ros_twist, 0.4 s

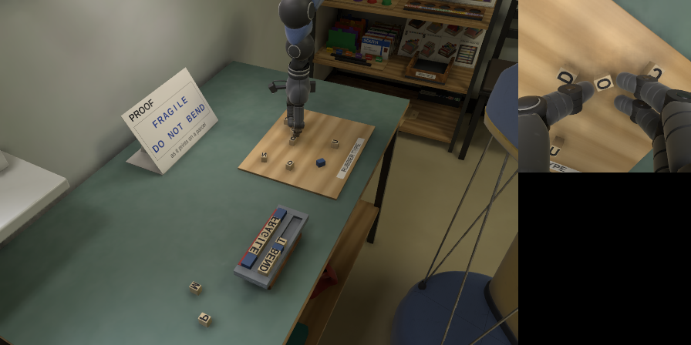R 554 -451 42, 1 -3 -100, -11 -99 3, 25, tips 0 -24 177, 15 23 178, -15 23 178. Camera 782 595 797, -7 -75 -66, -99 14 -4

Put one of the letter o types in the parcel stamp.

twist: {linear: {x: 0.000, y: 0.000, z: -0.009}, angular: {x: 0.00, y: 0.00, z: 0.00}}
gripper: {position: 0.025}
thumb: {thumb_x: 0.000, thumb_y: 0.000, thumb_z: 0.000}
index: {index_x: 0.000, index_y: 0.000, index_z: 0.000}
middle: {middle_x: 0.000, middle_y: 0.000, middle_z: 0.000}
